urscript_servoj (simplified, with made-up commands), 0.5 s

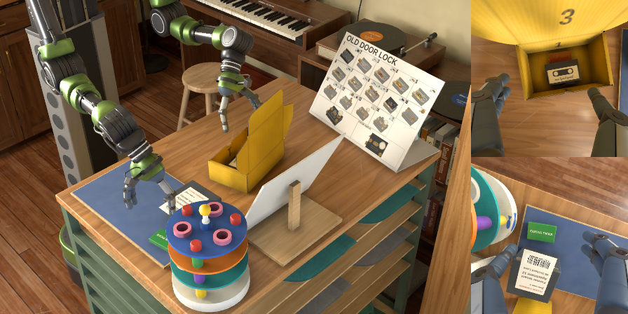R joints 16 20 78 19 -60 140, 654 -363 131, 7 -11 -99, -95 -30 -3, 101, tips 0 -60 146, 12 59 147, -12 58 147. L joints -8 9 93 39 -82 83, 593 83 143, 38 -3 -92, -14 -99 -2, 123, tips 0 70 145, 12 -69 147, -12 -69 147. Torso joints 788. Base. Camera 1597 -1097 1160, -53 60 -60, 77 64 -4
right: servoj([0.2758, 0.3466, 1.3669, 0.3383, -1.0458, 2.4437])
right: rq_move(50)
right: set_thumb([0.000, -0.060, 0.146])
right: set_index([0.012, 0.059, 0.147])
right: set_middle([-0.012, 0.058, 0.147])
left: servoj([-0.1372, 0.1597, 1.6257, 0.6866, -1.4372, 1.4500])
left: rq_move(7)
left: set_thumb([0.000, 0.070, 0.145])
left: set_index([0.012, -0.069, 0.147])
left: set_middle([-0.012, -0.069, 0.147])
set_torso([0.788])
set_base([0.000, 0.000, 0.0000])

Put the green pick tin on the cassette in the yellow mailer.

right: servoj([0.2028, 0.4106, 1.1303, 0.1161, -0.8323, 2.7553])
right: rq_move(49)
right: set_middle([-0.012, 0.059, 0.147])
left: servoj([0.1217, 0.0413, 1.7549, 0.8471, -1.6025, 0.7008])
left: set_thumb([0.000, 0.071, 0.145])
left: set_middle([-0.012, -0.070, 0.147])
set_base([0.000, 0.000, -0.0002])
